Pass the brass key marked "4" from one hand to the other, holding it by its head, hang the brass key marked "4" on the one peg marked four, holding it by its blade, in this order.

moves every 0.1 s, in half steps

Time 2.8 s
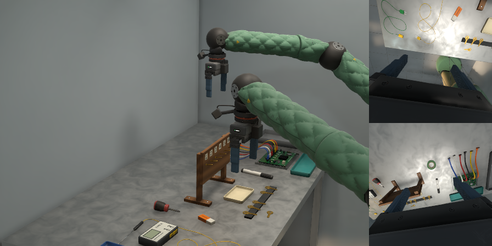C517 R533621737500600500552500585110e657586762 L543634578500600500552500585110e608606473

R503498500 L503496500
L503496500
hold
R506496501
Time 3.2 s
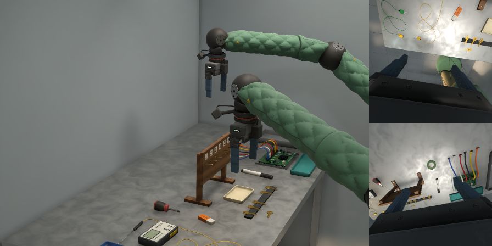C517 R533621737500600500552500585110e656586762 L543634578500600500552500585110e608606473

hold
hold
hold
hold
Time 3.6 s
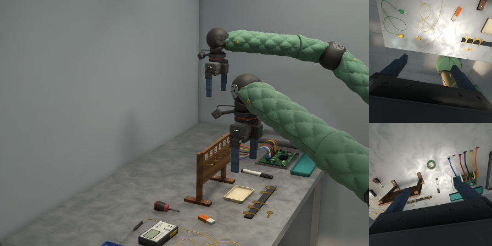C517 R533621737500600500552500585110e657585762 L543634578500600500552500585110e608606473

R503498500
hold
hold
hold
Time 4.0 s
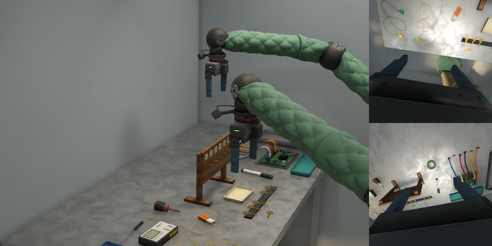C517 R533621737500600500552500585110e657586762 L543634578500600500552500585110e608606473

hold
hold
hold
hold
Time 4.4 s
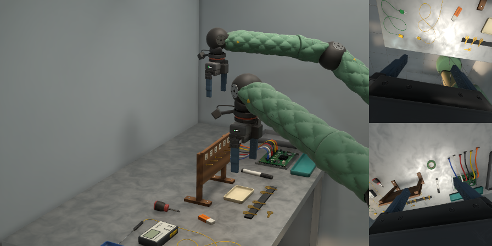C517 R533621737500600500552500585110e657586762 L543634578500600500552500585110e608606473

hold
hold
hold
hold
